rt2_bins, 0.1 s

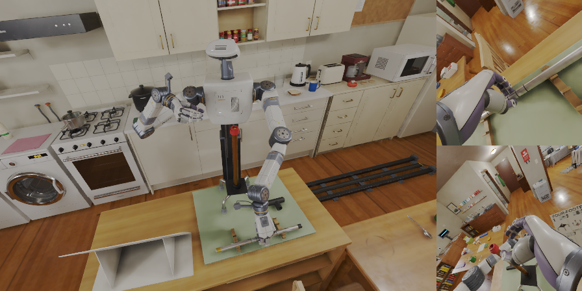R 459 -130 542, 6 94 -34, 100 -6 0, 36, tips 15 21 124, 24 72 125, 6 72 125, -10 40 66, -22 39 60. L 736 102 39, -12 -3 -99, -97 -23 12, 13, tips 17 -34 125, 21 -62 124, 5 -62 123, -9 -40 66, -22 -39 59. Base. Camera 1212 -19 927, -80 -5 -59, -1 100 -8

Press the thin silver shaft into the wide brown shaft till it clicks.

0 128 128 128 128 128 128 161 128 128 128 128 128 128 128 128 128 128 128 128 128 128 128 128 128 137 128 128 128 255 128 128 128 128 128 128 128 128 128 128 128 128 128 128 128 128 128 128
